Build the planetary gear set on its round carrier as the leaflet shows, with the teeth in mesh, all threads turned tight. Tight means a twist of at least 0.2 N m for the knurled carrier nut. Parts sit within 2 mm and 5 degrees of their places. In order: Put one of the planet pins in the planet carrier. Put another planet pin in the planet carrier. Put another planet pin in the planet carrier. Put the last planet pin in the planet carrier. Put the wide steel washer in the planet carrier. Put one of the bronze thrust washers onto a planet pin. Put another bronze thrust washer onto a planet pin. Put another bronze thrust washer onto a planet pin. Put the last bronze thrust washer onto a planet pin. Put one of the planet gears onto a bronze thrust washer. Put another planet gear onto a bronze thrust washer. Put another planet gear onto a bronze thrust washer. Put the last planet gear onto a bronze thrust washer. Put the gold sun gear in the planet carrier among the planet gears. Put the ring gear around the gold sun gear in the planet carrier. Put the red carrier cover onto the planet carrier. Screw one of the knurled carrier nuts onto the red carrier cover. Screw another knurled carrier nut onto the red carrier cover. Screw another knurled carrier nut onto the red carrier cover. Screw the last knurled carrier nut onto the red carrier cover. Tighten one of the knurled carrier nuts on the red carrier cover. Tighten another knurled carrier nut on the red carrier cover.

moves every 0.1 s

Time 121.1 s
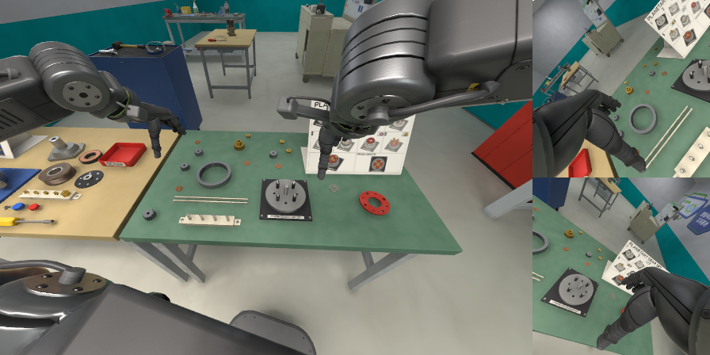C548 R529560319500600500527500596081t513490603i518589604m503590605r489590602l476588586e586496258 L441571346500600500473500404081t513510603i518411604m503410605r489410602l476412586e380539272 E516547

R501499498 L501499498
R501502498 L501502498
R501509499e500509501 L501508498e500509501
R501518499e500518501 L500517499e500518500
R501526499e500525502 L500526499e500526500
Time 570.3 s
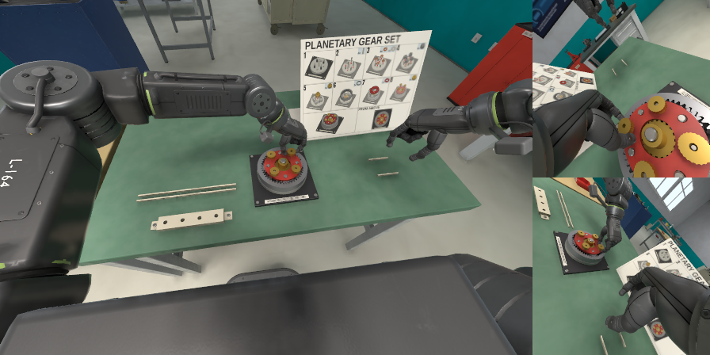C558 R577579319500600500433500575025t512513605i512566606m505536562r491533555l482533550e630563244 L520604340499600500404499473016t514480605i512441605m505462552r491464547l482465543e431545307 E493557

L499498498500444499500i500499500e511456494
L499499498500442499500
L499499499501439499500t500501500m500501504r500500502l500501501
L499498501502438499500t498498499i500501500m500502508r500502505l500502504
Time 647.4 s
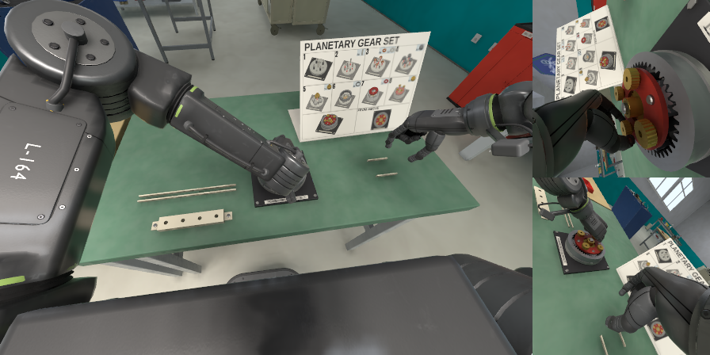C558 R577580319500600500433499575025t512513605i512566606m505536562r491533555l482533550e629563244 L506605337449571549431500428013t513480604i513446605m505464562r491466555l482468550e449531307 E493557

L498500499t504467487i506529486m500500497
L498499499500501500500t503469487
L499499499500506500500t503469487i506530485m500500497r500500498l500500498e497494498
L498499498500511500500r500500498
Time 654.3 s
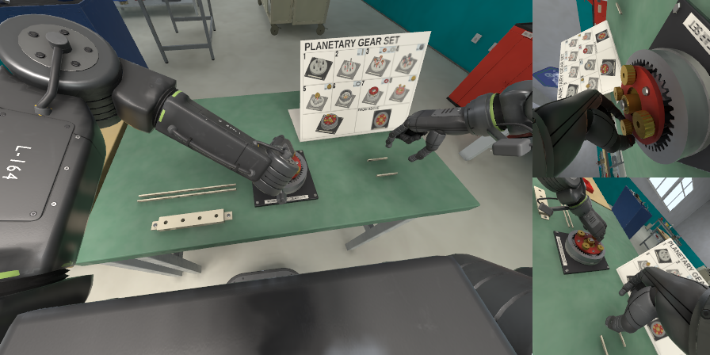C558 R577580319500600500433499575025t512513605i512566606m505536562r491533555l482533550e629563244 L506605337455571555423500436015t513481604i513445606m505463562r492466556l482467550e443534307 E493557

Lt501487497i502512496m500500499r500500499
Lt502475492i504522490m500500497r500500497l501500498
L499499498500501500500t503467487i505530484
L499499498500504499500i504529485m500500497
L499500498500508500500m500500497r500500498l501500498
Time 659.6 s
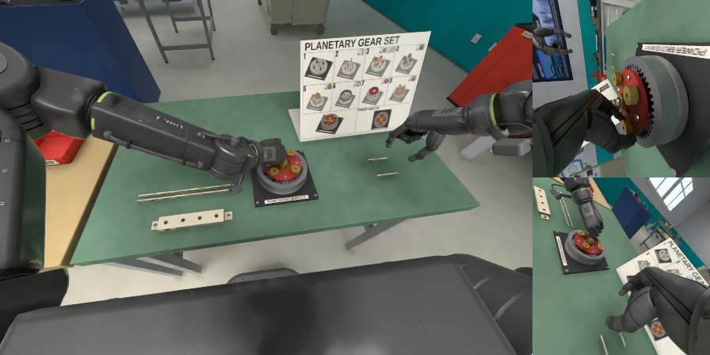C558 R577580319500600500433499575025t512513605i512566606m505536562r491533555l482533550e630563244 L506605337498571570400501496015t516481604i512444606m505462552r491464547l482465543e419535302 E493557

Lt499503500i500496500
hold
Li500498500
Lt499500500i500499500m500501504r500502502l500502502
Lt498499500m500501505r500502505l500501504
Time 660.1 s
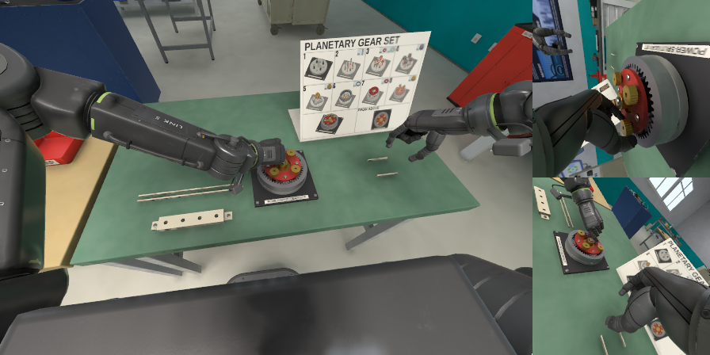C558 R577580319500600500433499575025t512513605i512566606m505536562r491533555l482533550e629563244 L505605337498571570400501496019t515483604i512440606m505462553r492465547l482466543e419535301 E493557

Lr500501504
Lm500500505r500500503l500500502
Lm500500502r500500502l500500501
Lm500500502l500500501
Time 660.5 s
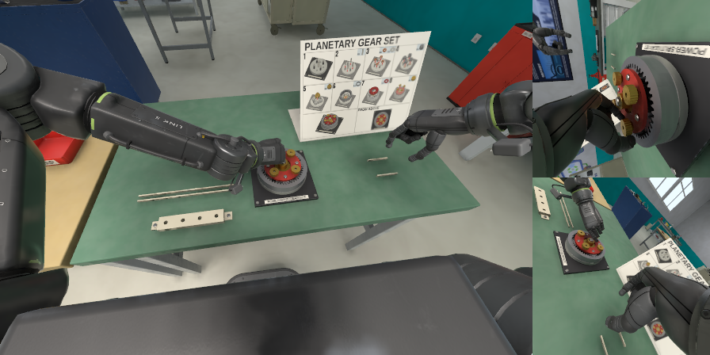C558 R577580319500600500433499575025t512513605i512566606m505536562r491533555l482533550e629563244 L505605337498571570400501496018t513482604i512440606m505463559r492466552l481467547e419535301 E493557

Lm500500502r500500502
L499498499l501500501
L499491499m500500502r500500502l501500501
L501483498500499500500m500500502l500500501
L509481493500494500500r500500502l500500501e516480500
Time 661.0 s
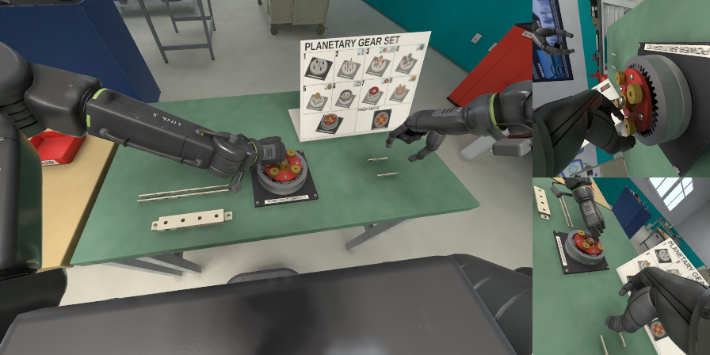C558 R577580319500600500433500575025t512513605i512566606m505536562r491533555l482533550e630563244 L505603337498571570400501496018t513482604i512440606m505463561r492466554l482467548e419533301 E493557

L518485487500488500500l500500501e530486507
L526492481500483501500e545492512
L530497478500479501500l500500501
L531499476501478500500
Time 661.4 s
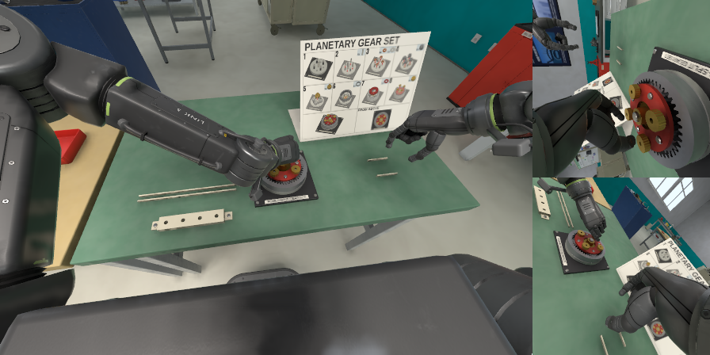C558 R577580319500600500433500575025t512513605i512566606m505536562r491533555l482533550e629563244 L513599332485571568402500478018t513482604i512440606m505463562r492466556l482467549e432529304 E493557

L530500476501478500500
L524504479501483500500e549516508
L517510484500488500500e533526508
L509514492500493500500e516532508
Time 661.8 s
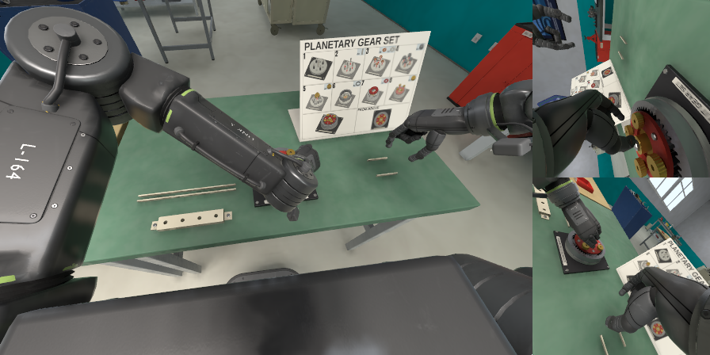C558 R577580319500600500433499575025t512513605i512566606m505536562r491533555l482533550e629563244 L521600325470571564410500457018t513482604i512440606m505463562r492466556l482467550e449534308 E493557

L503516496e507528506
L500512499
hold
hold
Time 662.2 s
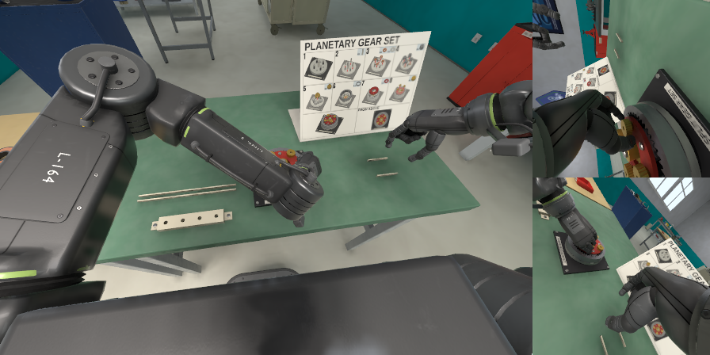C558 R577580319500600500433500575025t512513605i512566606m505536562r491533555l482533550e629563244 L523605324468571562411500454018t513482604i512440606m505463562r492466556l482467550e451541309 E493557

hold
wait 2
L499500498501500500500t499498501i500504500
Lt499496501i500506500
Li500506500
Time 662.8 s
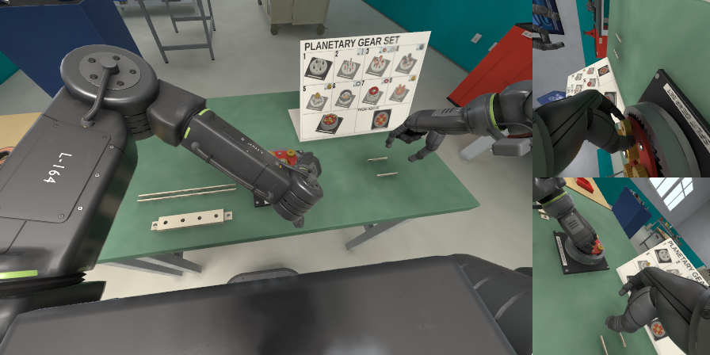C558 R577580319500600500433499575025t512513605i512566606m505536562r491533555l482533550e629563244 L523605324468571563411500454015t512481605i512442606m505463562r492466556l482467550e451541309 E493557

Lt500494500i500506500
Lt501493498i501507498
Lt502481494i503518493m500500498r500500498l501500499
Lt503471488i505528487m500500497l501500498
L499499499t504467486i506531485r500500497
L499499498500501500500m500500497l500500498
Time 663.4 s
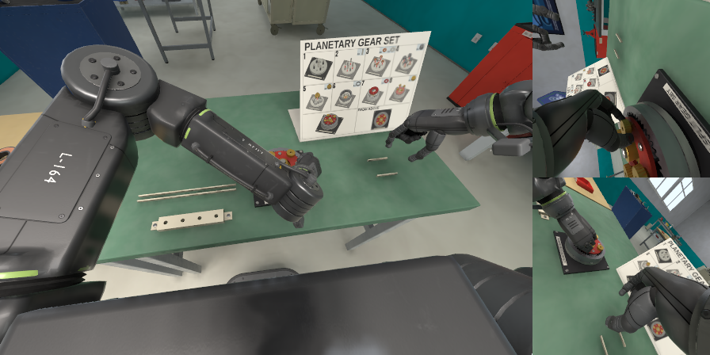C558 R577580319500600500433500575025t512513605i512566606m505536562r491533555l482533550e629563244 L522605324468570563411500454010t512478604i514446605m506463560r492466554l482467548e451541309 E493557

L499499498500505500500m500500497r500500498l500500498
L498499498500510500500r500500498
L497499498500514500500m500500497r500500498l501499498
L497499498500515500500
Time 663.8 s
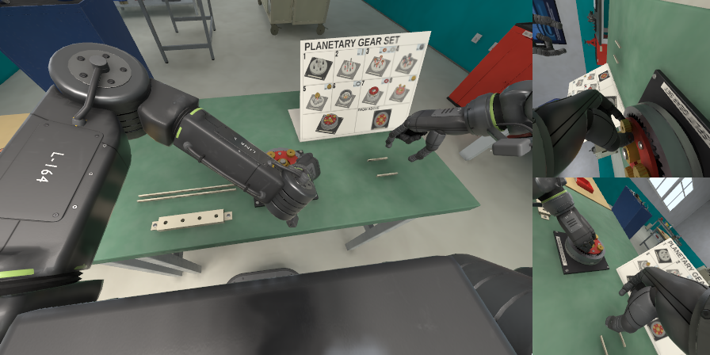C558 R577580319500600500433499575025t512513605i512566606m505536562r491533555l482533550e629563244 L522605324474571566407500463010t513477604i513446605m506463557r492466551l482466546e447541309 E493557

L498499498500511500500m500500498r500500498l500500498
Li506531484m500500498r500500498l500500498
hold
hold
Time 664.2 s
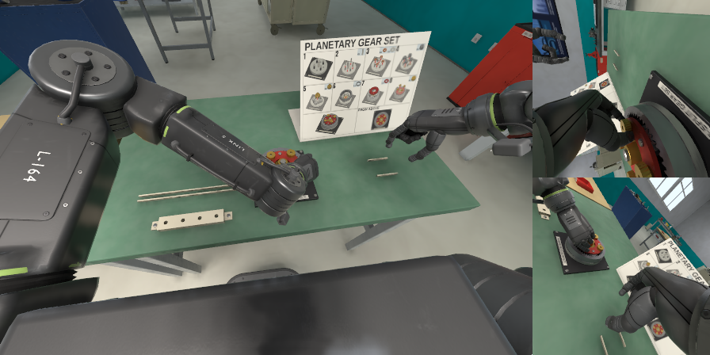C558 R577580319500600500433499575025t512513605i512566606m505536562r491533555l482533550e629563244 L522605324480571568404500472010t514477604i513445605m506463554r492466549l482466544e444540309 E493557

L499499498500505500500t502470487m500499499r500499499l500499499
L499499498500511500500
L498499498500515500500
L498499498500515499500
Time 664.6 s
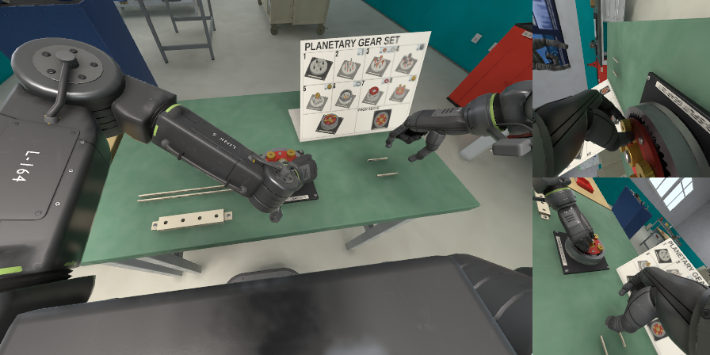C558 R577580319500600500433499575025t512513605i512566606m505536562r491533555l482533550e630563244 L522605324488571570401500484010t514477604i513445605m506462553r492465548l482465543e440539308 E493557

L498500498500510499500t501470487r500499499
hold
L500499499500502500500
L500499499
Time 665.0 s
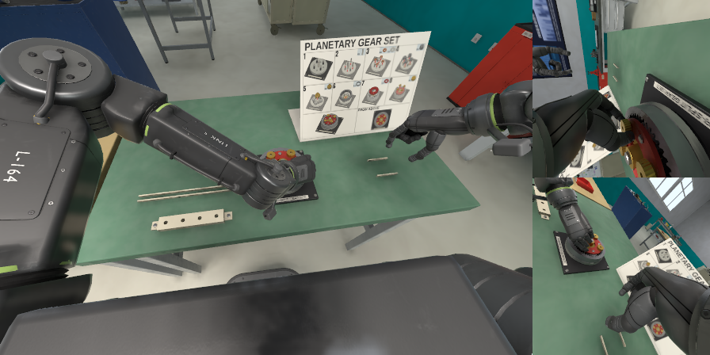C558 R577580319500600500433499575025t512513605i512566606m505536562r491533555l482533550e629563244 L522605324493571570400500490010t514477604i513446605m506462553r492465547l482465543e437539308 E493557

hold
L500500499500501500500
L499500499500505500500
L499499499500509500500
L499499499500509499500
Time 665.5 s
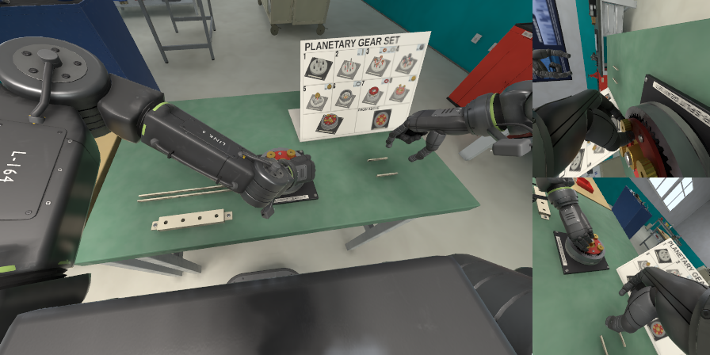C558 R577580319500600500433499575025t512513605i512566606m505536562r491533555l482533550e630563244 L522605324496571571400500495010t514477604i513446605m506462553r492465547l482465543e435539307 E493557

hold
Lt499470487i506532483r499499499
hold
hold
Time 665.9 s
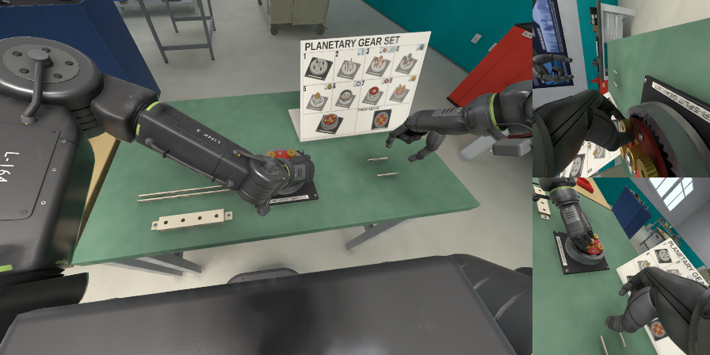C558 R577580319500600500433499575025t512513605i512566606m505536562r491533555l482533550e630563244 L522605324500571571400500499010t515477604i513446606m506462553r491464547l482465543e434539307 E493557

L499500499500505500500
L499500499500509500500
L499500499500509500500
hold
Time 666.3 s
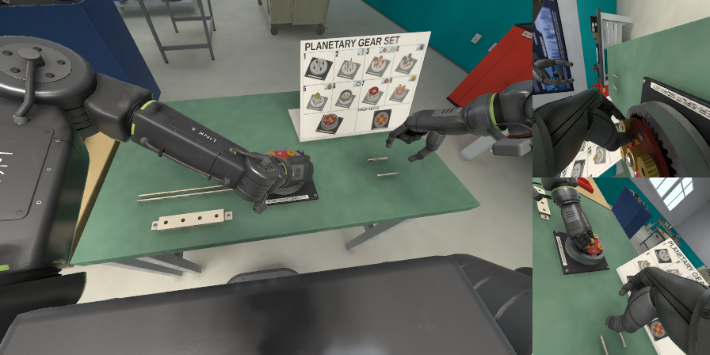C558 R577580319500600500433499575025t512513605i512566606m505536562r491533555l482533550e630563244 L522605324505571570400500506010t514477604i513445606m506462553r491464547l482465543e432538307 E493557

hold
hold
L499500499500505500500
L499499499500509500500
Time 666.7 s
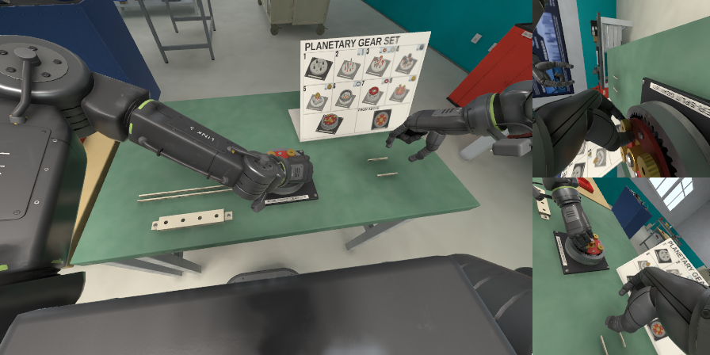C558 R577580319500600500433499575025t512513605i512566606m505536562r491533555l482533550e630563244 L522605324506571570400500509010t515477604i513446606m506462553r491464547l482465543e431538306 E493557

L499499499500509500500t498470487
hold
hold
hold
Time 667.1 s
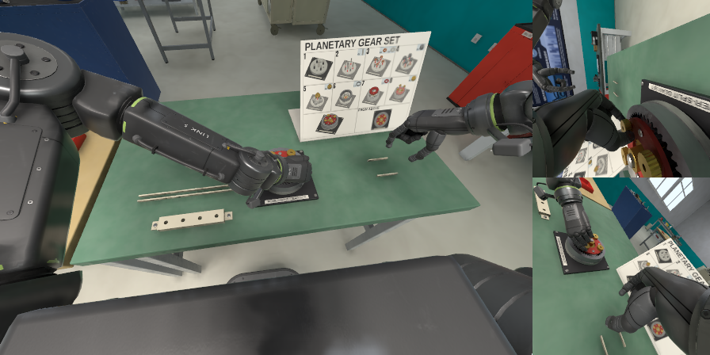C558 R577580319500600500433499575025t512513605i512566606m505536562r491533555l482533550e630563244 L522605324511571570401500516010t515477604i513445606m506462553r491464547l482465543e429537306 E493557

L499500500500506499500
L499500500500510499500
L499500500501509500500
hold
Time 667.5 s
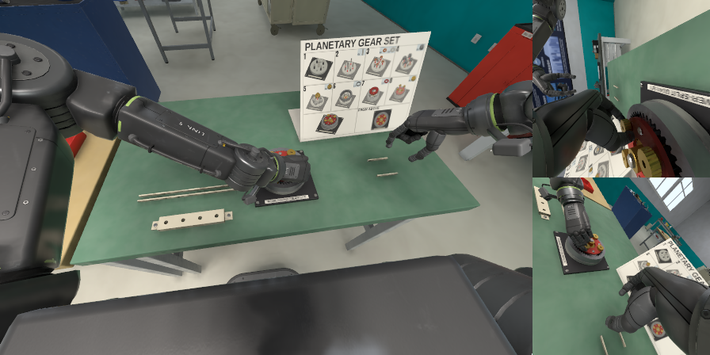C558 R577580319500600500433499575025t512513605i512566606m505536562r491533555l482533550e630563244 L522605324517571569403500524010t515477604i513445606m506462553r491464547l482465543e427537305 E493557

hold
hold
L499499499500500500500t497470487
hold
hold
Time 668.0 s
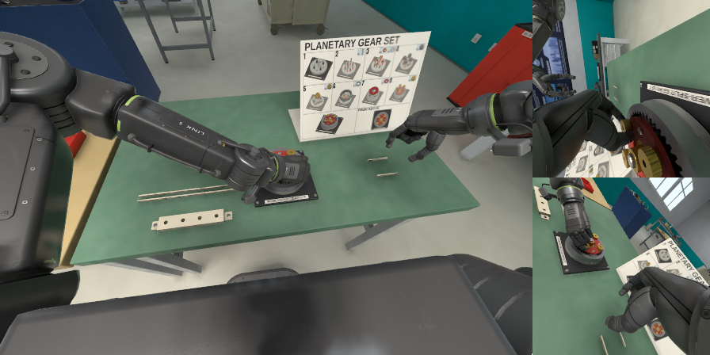C558 R577580319500600500433499575025t512513605i512566606m505536562r491533555l482533550e629563244 L522605324517571569403500524010t514477604i513445606m506462553r491464547l482465543e427537305 E493557

hold
L500500499t497482494i503521492
Lt499497499i500504499
Lt500501500i501499500
Lt500501500i501498500
Lt500501500i501498500
Lt500502500i500498500
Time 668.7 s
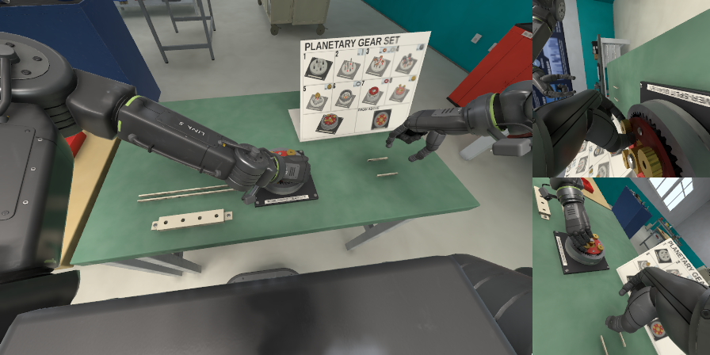C558 R577580319500600500433499575025t512513605i512566606m505536562r491533555l482533550e630563244 L522605324517570569403500524015t515480604i513443606m506462553r491464547l482465543e427537305 E493557

Lt499504500i500496500m500501503r500501502l500501502
Lt498504500m500501506r500501503l500501503
Lt498502500m500501506r500502506l501502504
Lt499500500m500500505l501501504
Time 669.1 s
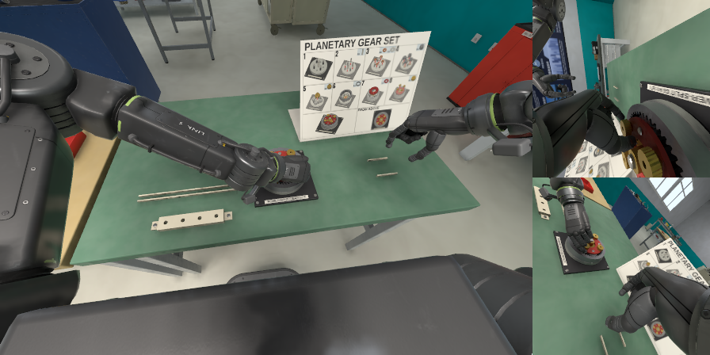C558 R577580319500600500433499575025t512513605i512566606m505536562r491533555l482533550e629563244 L522605324517570569403500525019t513483604i513439606m506463559r491466551l482467546e427537305 E493557

Lt499499500m500500504r500500503l500500503
L499499499r500500502l500500502
Lr500500502
Ll500500501
Li499501500l500500501
Lr500500501
L499496499
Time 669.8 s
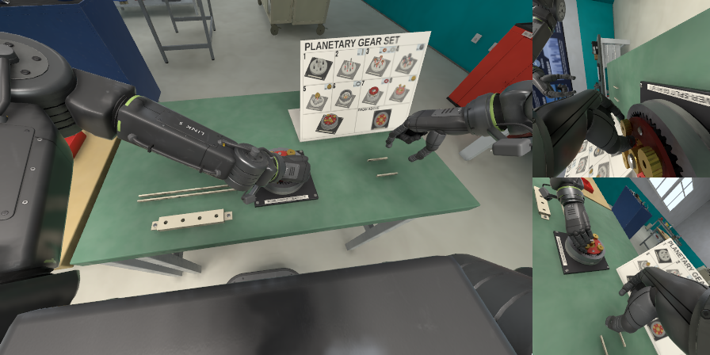C558 R577580319500600500433499575025t512513605i512566606m505536562r491533555l482533550e629563244 L522605324517570569403500524018t513482604i512439606m506463562r491466555l482467549e427537305 E493557

L499489499500501499500l501500501
L500483501500499499500
L500483505500495500500
L499487510500490500500
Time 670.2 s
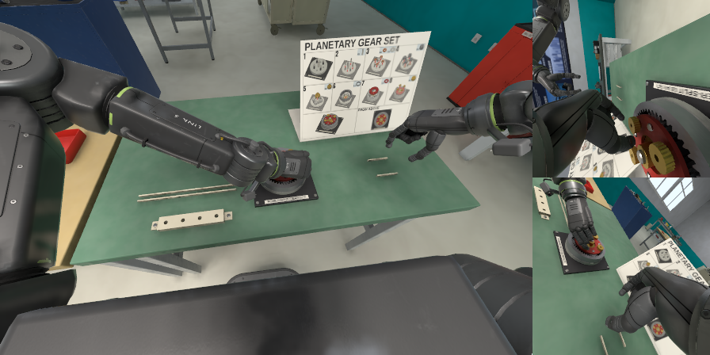C558 R577580319500600500433499575025t512513605i512566606m505536562r491533555l482533550e630563244 L522601325517570569403500523018t513482604i512440606m506463562r491466555l482467550e427533304 E493557

L499493515500485500500
L498497518500482500500
L498499520500480500500
L498499520500479500500e519500504
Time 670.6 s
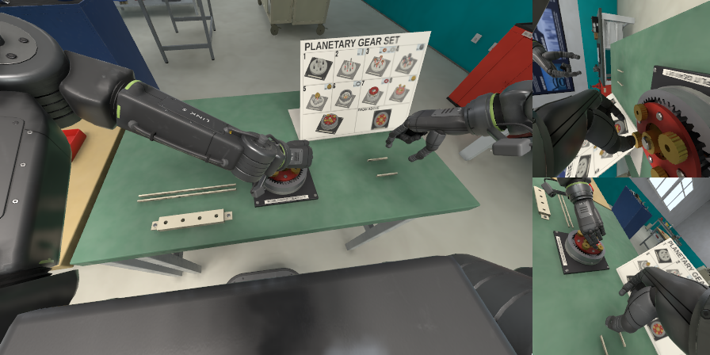C558 R577580319500600500433500575025t512513605i512566606m505536562r491533555l482533550e629563244 L521599331502571570400500503018t513482604i512440606m506463562r491466555l482467550e431532305 E493557

L499499520501479500500
L499501517501481500500
L499506513501486500500
L499512507500491500500
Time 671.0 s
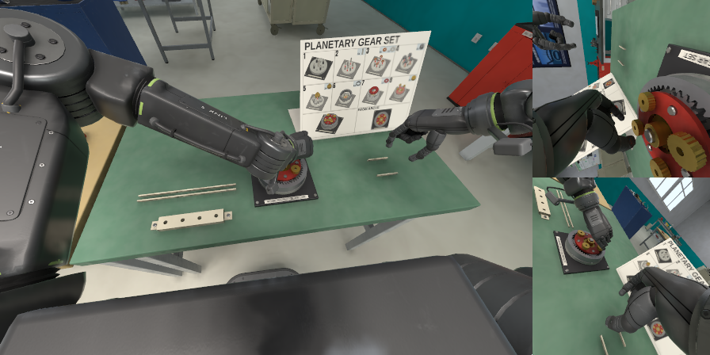C558 R577579319500600500433499575025t512513605i512566606m505536562r491533555l482533550e629563244 L520600338486571569402500480018t513482604i512440606m506463562r491466555l482467550e437533306 E493557

L499516503
L499514500
L499509499
hold
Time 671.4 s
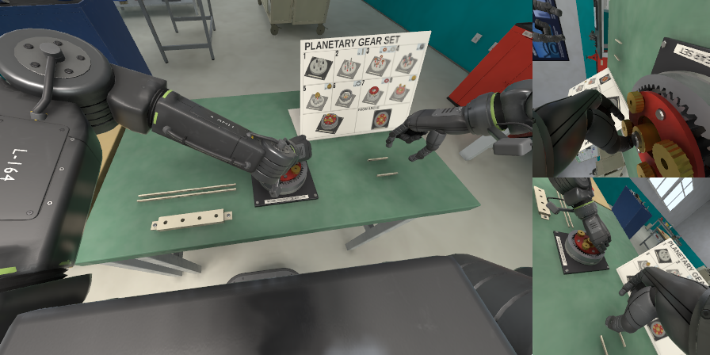C558 R577579319500600500433499575025t512513605i512566606m505536562r491533555l482533550e629563244 L520605339483571569403500476018t513482604i512440606m506463562r491466555l482467550e438537308 E493557

hold
L499500499
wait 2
L499499500
Lt500496500i500506500
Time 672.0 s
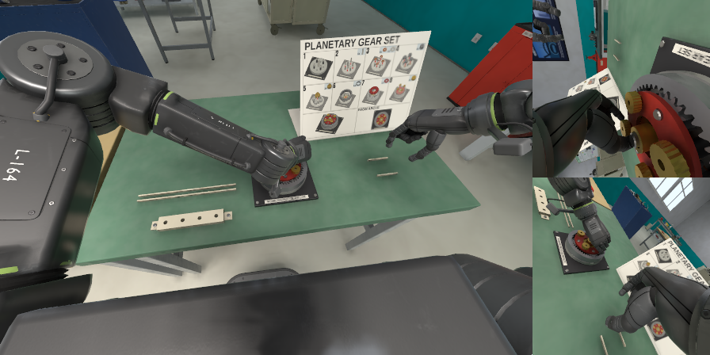C558 R577579319500600500433499575025t512513605i512566606m505536562r491533555l482533550e629563244 L520605339484571569403500477018t513482604i512440606m506463562r491466555l482467550e438538308 E493557

L499499500501500500500t500495500i500507500
Li501507500
Lt500501500i501508500
Lt501490498i502512497l500500499
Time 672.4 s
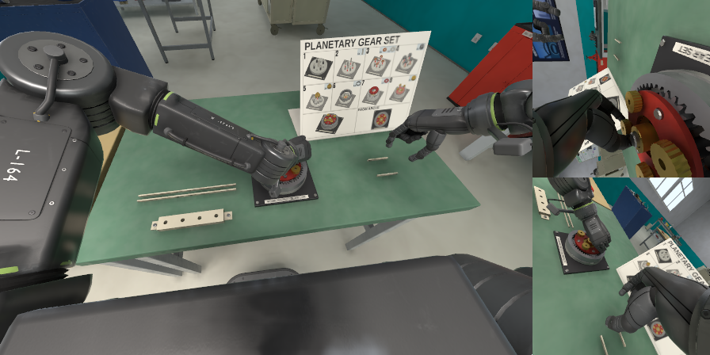C558 R577579319500600500433499575025t512513605i512566606m505536562r491533555l482533550e629563244 L520605339484570569403500477014t513480605i513445607m506463562r491466555l482467550e438538308 E493557

Lt502478493i504523491m500500498r500500498l500500498
Lt503467486i506531483m500500497
Lr500500498l501500498
L498500498500501500500t504467486i504532483m500500497r500500498l501500498
L498499498500505500500t504469487i505530485m500500497r500500498
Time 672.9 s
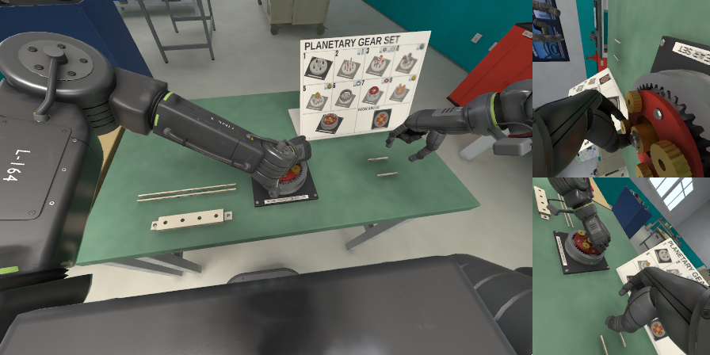C558 R577579319500600500433499575025t512513605i512566606m505536562r491533555l482533550e629563244 L520605339484570569403500477010t512478604i513447606m506463559r491466553l483467548e438538308 E493557

L498499499500508500500t504475491i504525489r500500498l500500498
L497499499500511500500t504471489i505528487m500500497r500500498l500500498
L498499498500510500500t504472489r500500498
L498499498m500500498r500500498l500500498
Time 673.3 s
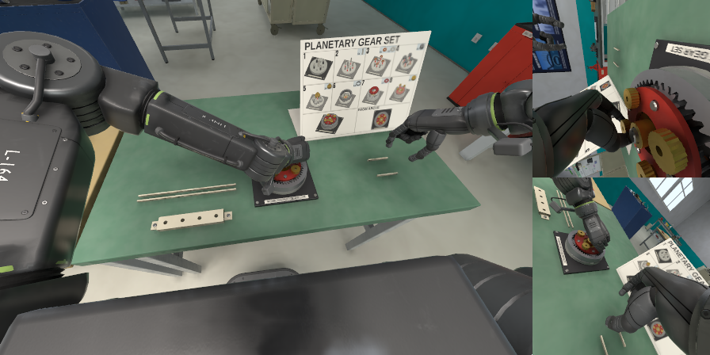C558 R577579319500600500433499575025t512513605i512566606m505536562r491533555l482533550e629563244 L520605339492570571401500488010t513478604i513446606m506463555r492466551l482467545e434537307 E493557

Lm500500498r500500498
Lr500499498l500499498
Lm500499498
hold
L499499499500503500500
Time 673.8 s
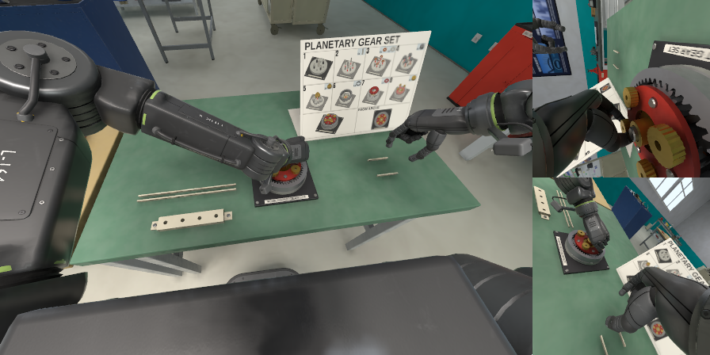C558 R577579319500600500433499575025t512513605i512566606m505536562r491533555l482533550e629563244 L520605339493570571401500490010t514477604i513446606m506462553r492465548l482466543e434537307 E493557

L498499499500508500500i506529486r500499499l500499500e495496498
L498499498500513500500
L497499498500516500500
L497499498500515500500
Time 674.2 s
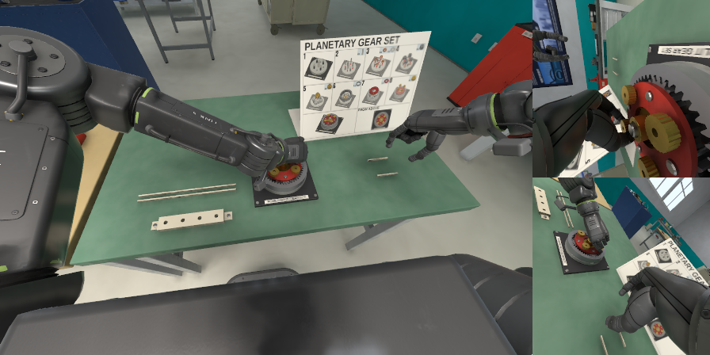C558 R577580319500600500433499575025t512513605i512566606m505536562r491533555l482533550e629563244 L520605339502570571400500503010t515477604i513446606m506462552r492464547l482465543e431536306 E493557

L498500499
L499500499500505499500t500472489i506531485
Lt500470487i507533482
hold
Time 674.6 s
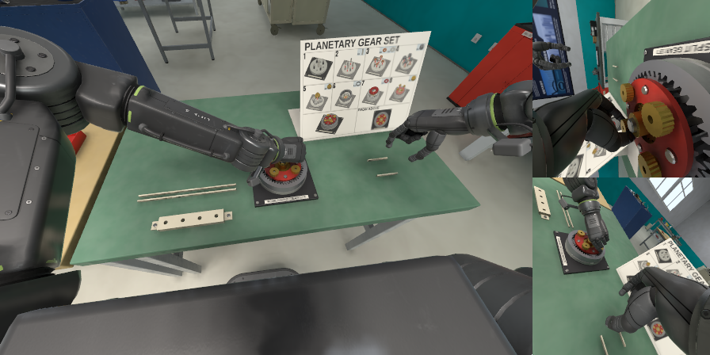C558 R577580319500600500433499575025t512513605i512566606m505536562r491533555l482533550e629563244 L520605339508570571401500511010t515477604i513446606m506462552r492464547l482465543e429536305 E493557

hold
L499500499500505500500
L498500499500509500500
L498500499500509500500
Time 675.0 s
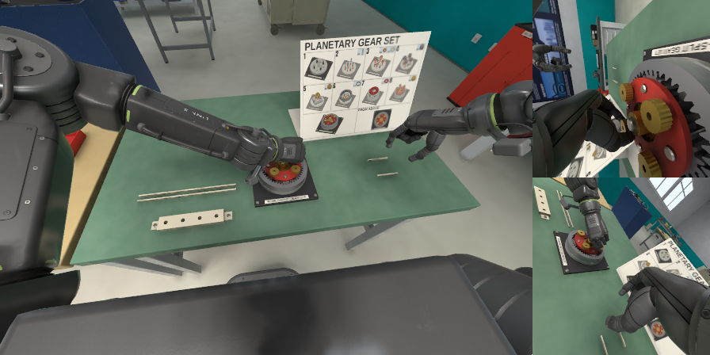C558 R577580319500600500433499575025t512513605i512566606m505536562r491533555l482533550e629563244 L520605339511570570401500515010t515477604i513446606m506462552r492464547l482465543e428535305 E493557

hold
hold
hold
L499499499500505499500
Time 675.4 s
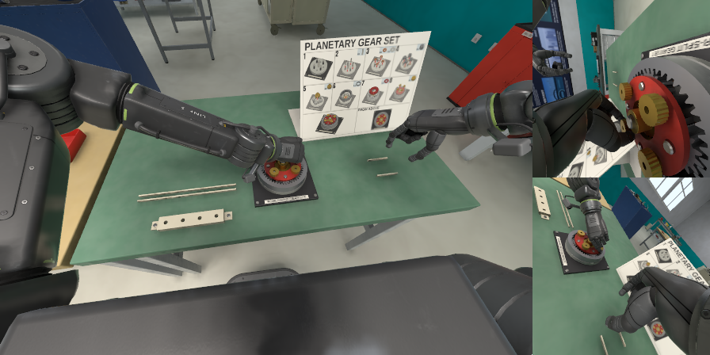C558 R577580319500600500433499575025t512513605i512566606m505536562r491533555l482533550e629563244 L520605339514570570402500520010t515477604i512446606m506462552r492464547l482465543e428535305 E493557

L498499499500509499500t499470487i507534482
L498500499500509500500
hold
hold
